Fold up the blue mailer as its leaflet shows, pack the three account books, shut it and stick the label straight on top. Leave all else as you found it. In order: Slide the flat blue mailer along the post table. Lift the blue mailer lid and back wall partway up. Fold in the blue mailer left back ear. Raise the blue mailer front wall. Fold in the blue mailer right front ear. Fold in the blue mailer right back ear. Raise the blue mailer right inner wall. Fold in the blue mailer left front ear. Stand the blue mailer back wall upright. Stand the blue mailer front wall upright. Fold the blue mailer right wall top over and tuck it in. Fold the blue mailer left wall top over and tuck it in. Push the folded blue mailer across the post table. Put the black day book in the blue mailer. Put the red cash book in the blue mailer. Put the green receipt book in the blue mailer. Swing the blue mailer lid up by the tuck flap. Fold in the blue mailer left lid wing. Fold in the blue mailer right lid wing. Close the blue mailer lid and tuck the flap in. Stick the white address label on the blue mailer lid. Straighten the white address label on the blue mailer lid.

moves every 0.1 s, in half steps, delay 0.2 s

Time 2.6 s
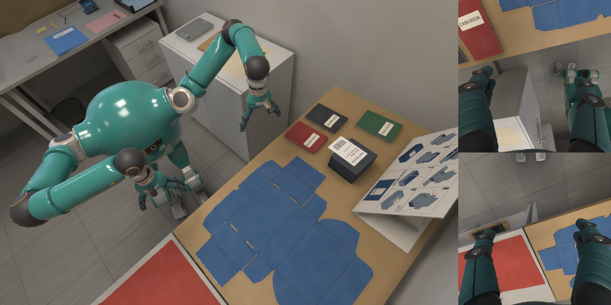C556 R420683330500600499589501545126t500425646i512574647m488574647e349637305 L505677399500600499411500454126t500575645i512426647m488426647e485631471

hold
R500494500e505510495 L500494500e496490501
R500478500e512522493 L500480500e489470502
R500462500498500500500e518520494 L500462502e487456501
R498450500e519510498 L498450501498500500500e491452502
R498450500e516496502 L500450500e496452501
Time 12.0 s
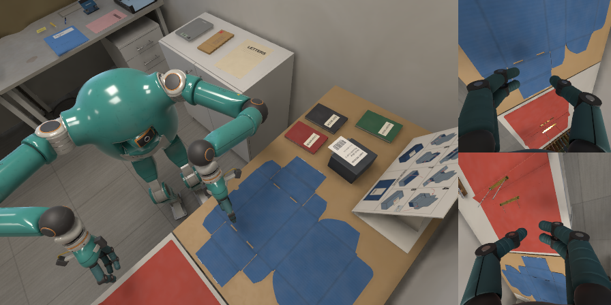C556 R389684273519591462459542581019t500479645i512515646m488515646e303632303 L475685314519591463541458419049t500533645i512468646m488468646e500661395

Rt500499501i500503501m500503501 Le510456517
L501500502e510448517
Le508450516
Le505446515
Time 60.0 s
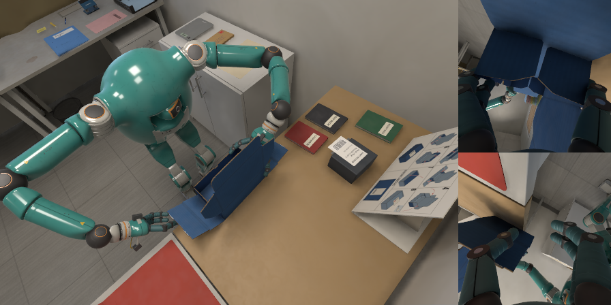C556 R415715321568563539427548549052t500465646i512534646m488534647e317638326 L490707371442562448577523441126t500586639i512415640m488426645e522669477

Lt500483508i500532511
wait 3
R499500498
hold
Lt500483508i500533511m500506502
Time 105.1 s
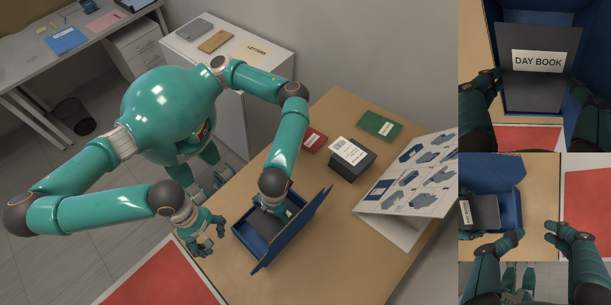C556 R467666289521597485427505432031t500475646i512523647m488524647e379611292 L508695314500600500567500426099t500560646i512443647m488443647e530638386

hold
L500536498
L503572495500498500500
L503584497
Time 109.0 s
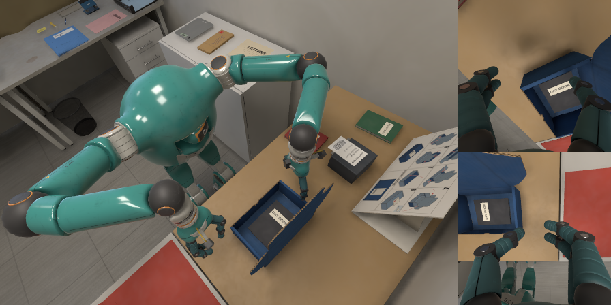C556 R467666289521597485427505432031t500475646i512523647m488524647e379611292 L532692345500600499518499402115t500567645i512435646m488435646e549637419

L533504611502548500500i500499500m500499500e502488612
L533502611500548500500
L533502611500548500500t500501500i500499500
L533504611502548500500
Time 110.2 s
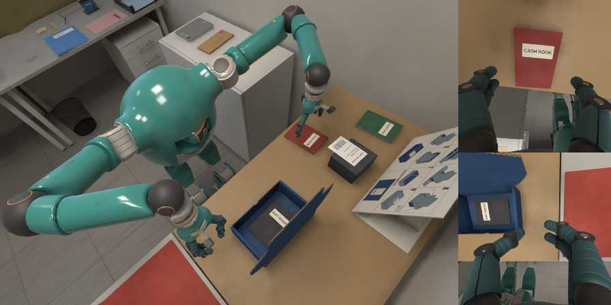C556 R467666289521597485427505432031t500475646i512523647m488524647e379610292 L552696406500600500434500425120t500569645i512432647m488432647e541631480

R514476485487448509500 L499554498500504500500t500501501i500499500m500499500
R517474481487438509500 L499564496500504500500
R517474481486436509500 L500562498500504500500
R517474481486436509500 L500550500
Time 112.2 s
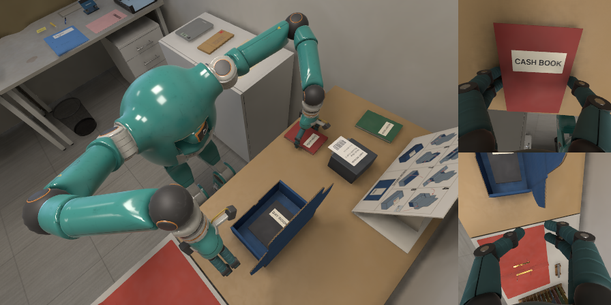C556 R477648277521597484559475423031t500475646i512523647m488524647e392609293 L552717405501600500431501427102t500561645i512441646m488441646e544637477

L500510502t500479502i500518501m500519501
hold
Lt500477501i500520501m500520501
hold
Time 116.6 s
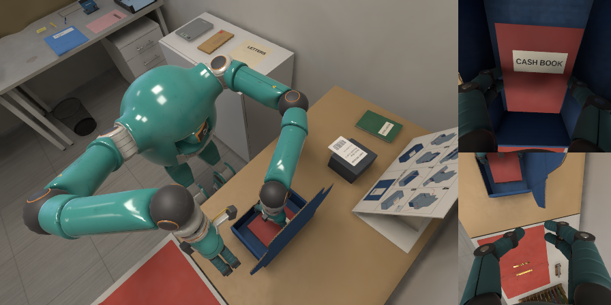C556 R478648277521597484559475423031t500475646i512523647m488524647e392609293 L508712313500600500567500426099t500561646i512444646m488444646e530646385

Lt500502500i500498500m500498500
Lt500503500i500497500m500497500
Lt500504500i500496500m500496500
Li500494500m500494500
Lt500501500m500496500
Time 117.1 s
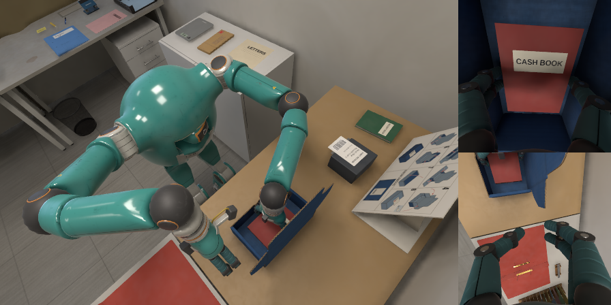C556 R478648277521597484559475423031t500475646i512523647m488524647e392609293 L508713313500600500567500426106t500564645i512441647m488441647e530647385

Lt500499500
Lt500498500i500499500
Lm500499500
Li500499500
Lm500498500
hold
hold
hold
Lm500499499
L500500502i500499499
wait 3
L501448502t500501500i500498500m500498500
L504402507
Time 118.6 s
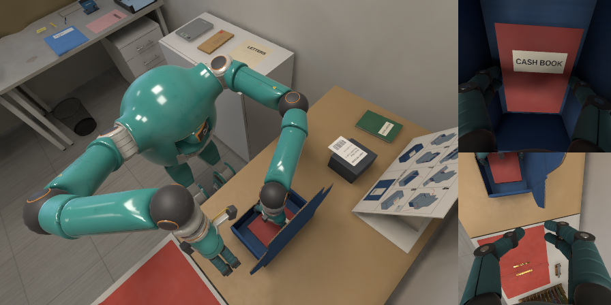C556 R478648277521597484559475423031t500475646i512523647m488524647e392609293 L508713313500600500567500426110t500564646i512437646m488437647e530647385

L519404525500508500500
L535436550500518498500t500502500
L556464575501526496500t500501500
L570486593501532494500
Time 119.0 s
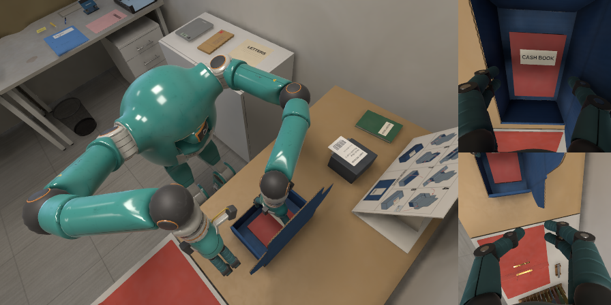C556 R477648277521597484559475423031t500475646i512523647m488524647e392609293 L510698316500600500566500425112t500565646i512435646m488435647e532639388

L575496598501534494500
L575496598499534494500
L579496593499534494500
L584496588501534494500t500501500i500499500m500499500e529492604
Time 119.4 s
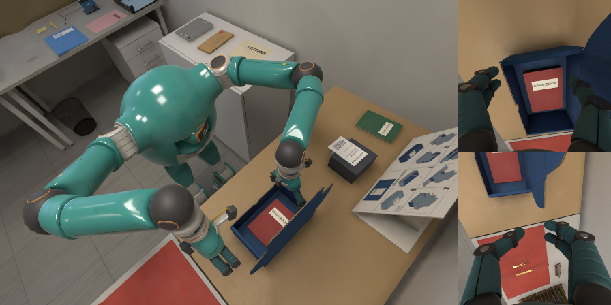C556 R478648277521597484559475423031t500475646i512523647m488524647e392609293 L525692334504600499547497412113t500566646i512435646m488435647e544636407

L592498581501534494500e520494597
L595500574501534494500e514500590
L596502570501534494500e507498584
L600500571502534492500t500501500i500499500
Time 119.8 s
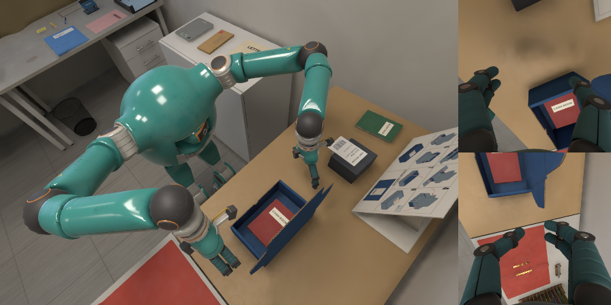C556 R478649277521597484559475423031t500475646i512523647m488524647e392609293 L543692353509600497523495403115t500567645i512435646m488434646e551635430

L600500571500534492500
L600502571499534494500
L601500569499534494500
L600500571499536494500m500499500
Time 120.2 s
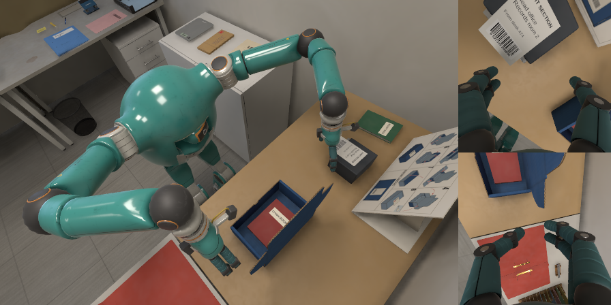C556 R478648277521597484559475423031t500475646i512523647m488524647e392609293 L565692369513599495497495400116t500568645i512434646m488434646e552635448

L598500571500536492500
L600500571500534492500t500501500i500499500m500498500
L603500570500534492500m500499500
L601500569499536494500
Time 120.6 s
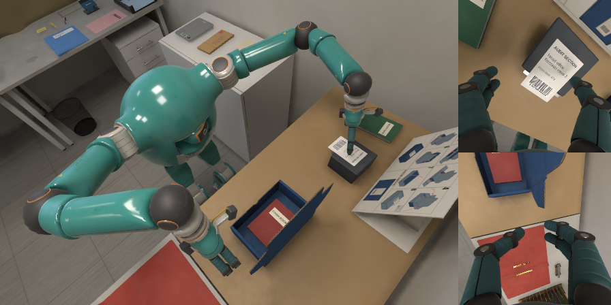C556 R478648277521597484559475423031t500475646i512523647m488524647e392609293 L587692385515598491471495404117t500568645i512433646m488433646e550636460

L602500572502536492500e499500504
L601502569500534492500i500499500m500499500
L592510563500532492500
L577522555499528494500
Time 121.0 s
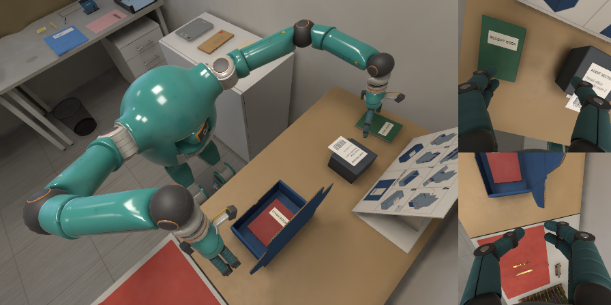C556 R478648277521597484559475423031t500475646i512523647m488524647e392609293 L610692401517598487447498415119t500569645i512432646m488432646e549637464

L547516534501516496500
hold
hold
hold
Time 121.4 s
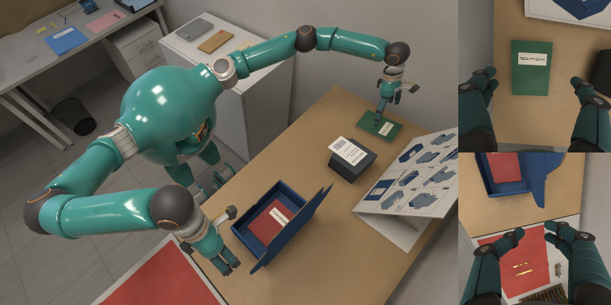C556 R478648277521597484559475423031t500475646i512523647m488524647e392609293 L626695412517597483432499427121t500569645i512431646m488431646e551640460

L501528502t500501500
L505556503
L505566503
L503562503
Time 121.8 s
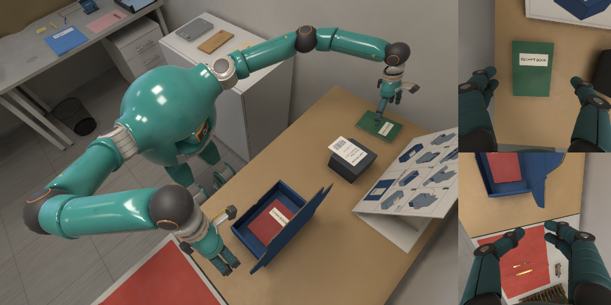C556 R477648277521597484559475423031t500475646i512523647m488524647e392609293 L626697412518597484432500427121t500569645i512431646m488431646e551641460

L501552502
L500540500
L500534498
L500532500
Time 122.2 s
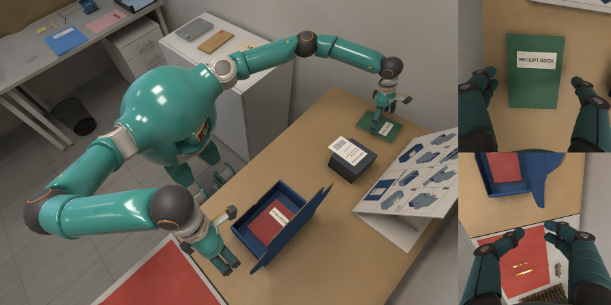C556 R478648277521597484559475423031t500475646i512523647m488524647e392609293 L627711413518597484432500427122t500570645i512431646m488431646e552646460

L500520500
hold
Lt500491500i500510500m500510500
Lt500487500i500513500m500514500
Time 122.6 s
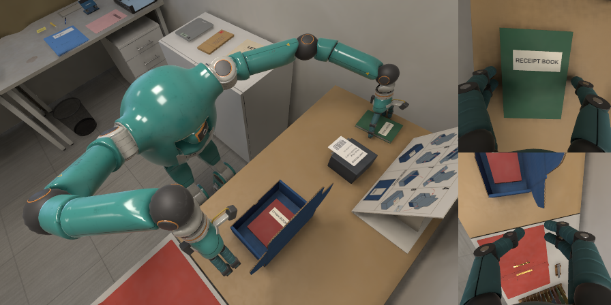C556 R477648277521597484559475423031t500475646i512523647m488524647e392609293 L627717413518597484432500427122t500570645i512431646m488430646e552648460

Li500513500m500515501
L498504500t500493500i500506500m500515501
Lt500507500i500501500m500509501
Lm500509502
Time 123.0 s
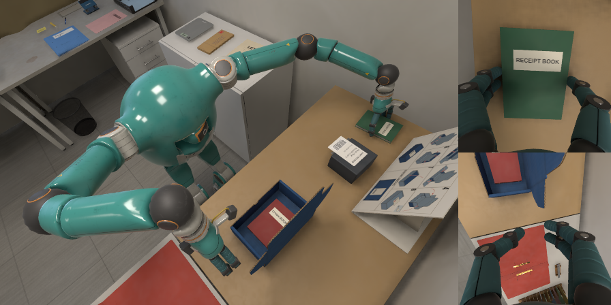C556 R478648277521597484559475423031t500475646i512523647m488524647e392609293 L627717413518597484432501427104t500560645i512441646m488437645e552648460

Lt500499501i500504501m500506502
Lt500487502i500511502m500514503
Lt500478502i500517501m500520502
Lt500478501i500519501m500523502
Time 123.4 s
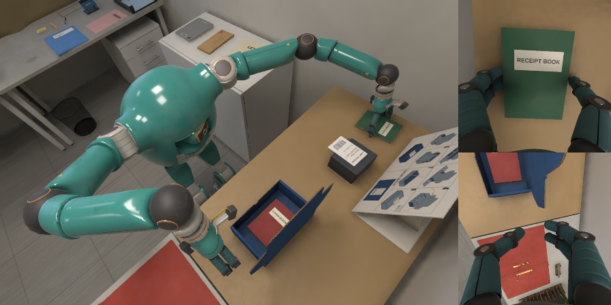C556 R477648277521597484559475423031t500475646i512523647m488524647e392609293 L627717413519597484432501427107t500565646i512442646m488440645e552648460

Li500520501m500521501
Li500521500
hold
L499506498
hold
L499480498
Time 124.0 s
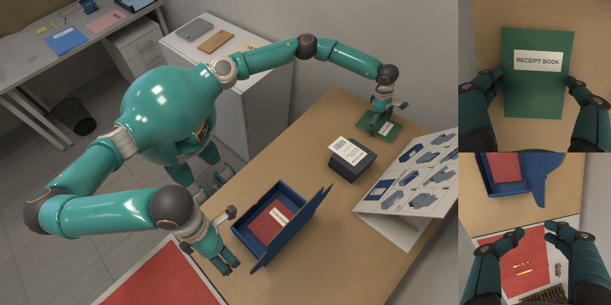C556 R477648277521597484559475423031t500475646i512523647m488524647e392609293 L627716414519597485432502427099t500559646i512443647m488443646e552648460

L499430498
L493396496498498501500
L478396491498496500500t500478501i500518501m500517501
L458424478500490500500
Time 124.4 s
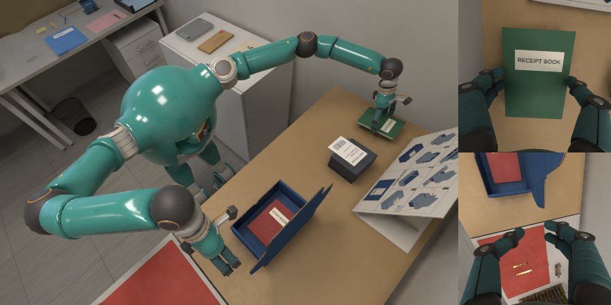C556 R478649277521597484559475423031t500475646i512523647m488524647e392609293 L627707413518597484432500427099t500561646i512445646m488445646e552646460

L435452462500476502500e485466529
L416478449500468502500e488474526
L403490442500466500500e491484519
L397498439500464500500e497490503
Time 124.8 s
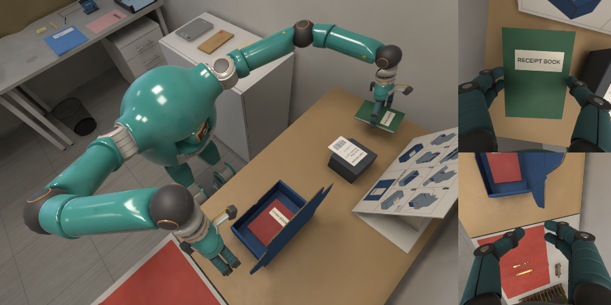C556 R478648277521597484559475423031t500475646i512523647m488524647e392609293 L616692407520597486442500418099t500561646i512445647m488444646e549638465

L397500439500464502500e499490494
L397500439500466502500
L396500438500464502500
L396500436500464502500
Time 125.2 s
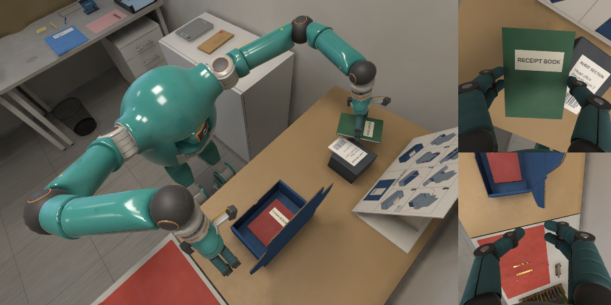C556 R478649277521597484559475423031t500475646i512523647m488524647e392609293 L594692393523597491465500406099t500561646i512445647m488444646e548635467

L398498437500464502500
L398498437500464500500
L399500439502464500500e510496422
L400500437500464502500
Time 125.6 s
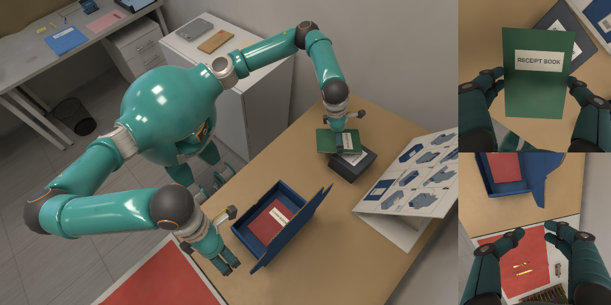C556 R478648277521597484559475423031t500475646i512523647m488524647e392609293 L571691379525597498491500400099t500561646i512445647m488444647e550635458

L400498435500464502500
L405500432500466502500
L409500425500466500500
L414500420500464500500
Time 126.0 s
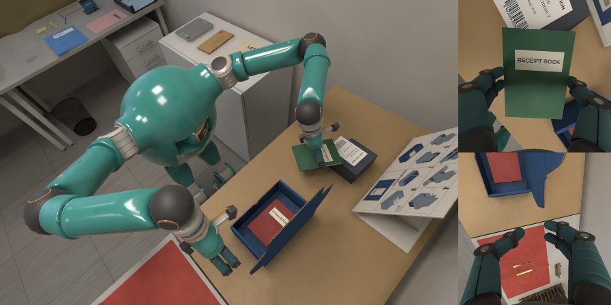C556 R478648277521597484559475423031t500475646i512523647m488524647e392610293 L549691365524597504518500402099t500561646i512445647m488444647e552635439

L416502412500464500500e467498381
L420502411500466502500e456498385
L420502411498466500500e446502389
L422504412498466500500e438490399
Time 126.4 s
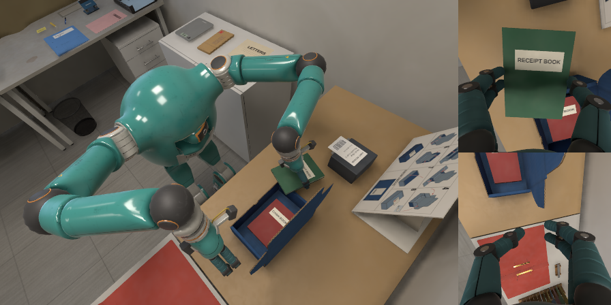C556 R478648277521597484559475423031t500475646i512523647m488524647e392609293 L530692347522597511543500410099t500561646i512445647m488444647e547636414

L425502410498466501500e425482400
L435504402500472502500
L453506394500486500500
L473508413
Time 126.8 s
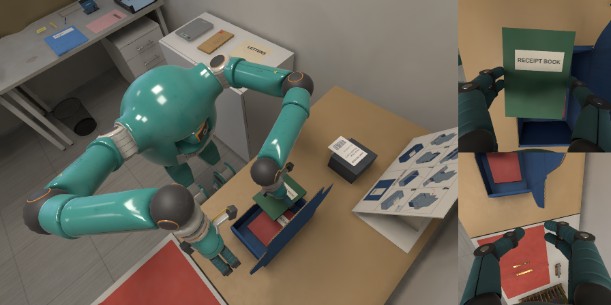C556 R478648277521597484559475423031t500475646i512523647m488524647e392609293 L513693328518597516565501424099t500561646i512445647m488444647e533634391

L490504456
hold
hold
L502498500498500500500
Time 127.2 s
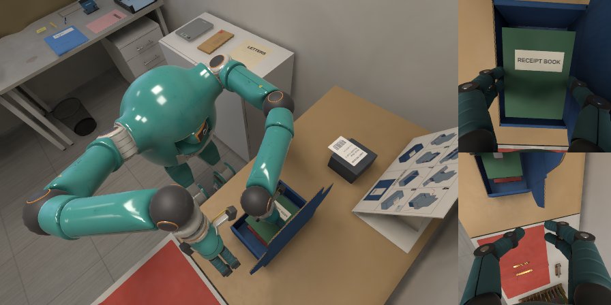C556 R477649277521597484559475423031t500475646i512523647m488524647e392609293 L507694313518597517568501426099t500561646i512445647m488444647e518636376

hold
hold
hold
L502540500
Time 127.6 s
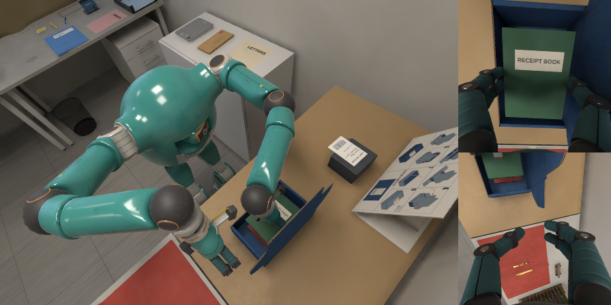C556 R478648277521597484559475423031t500475646i512523647m488524647e392609293 L508694314518597516568500426099t500561646i512445647m488444647e518636377

L502578499
L500576498
L500548498t500483502i500514501m500512501
L500524500t500494501i500505501m500504501
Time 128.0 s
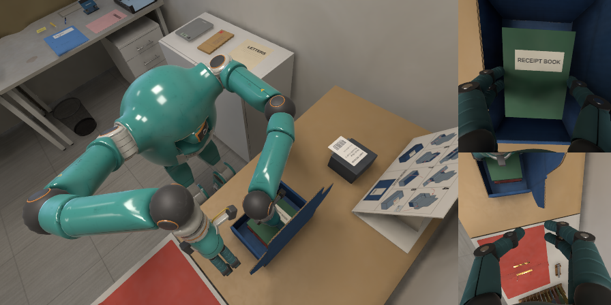C556 R478649277521597484559475423031t500475646i512523647m488524647e392609293 L508705313518597517567500426099t500561646i512445647m488444647e519641376

Lt500501500i500499500m500499500
Lt500502500i500498500m500498500
Lt500503500i500497500m500497500
Lt500503500i500496500m500496500
